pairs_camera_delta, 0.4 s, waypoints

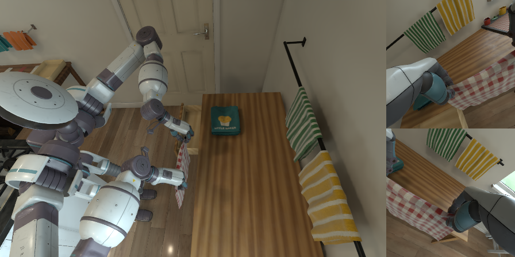R -77 259 868, 8 58 81, 99 2 -12, 0, tips 23 50 152, 31 70 154, 6 69 154. L -52 60 1008, 10 58 81, -99 -1 13, 0, tips 22 -51 151, 29 -71 153, 6 -70 153. Base. Camera 1886, -12 -58 -81

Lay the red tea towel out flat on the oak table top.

R: position x=+2 y=+55 z=+76 rotation rx=+0.2 ry=-1.0 rz=+0.8 thumb thumb_x=+1 thumb_y=+15 thumb_z=-5 index index_x=-1 index_y=-12 index_z=-4 middle middle_x=+0 middle_y=-4 middle_z=-2 | L: position x=+4 y=+55 z=+78 rotation rx=+0.3 ry=-1.2 rz=+0.8 thumb thumb_x=+1 thumb_y=-11 thumb_z=-4 index index_x=+0 index_y=+9 index_z=-3 middle middle_x=+0 middle_y=+2 middle_z=-1 | base forward=+0 left=+0 turn_left=+0.0
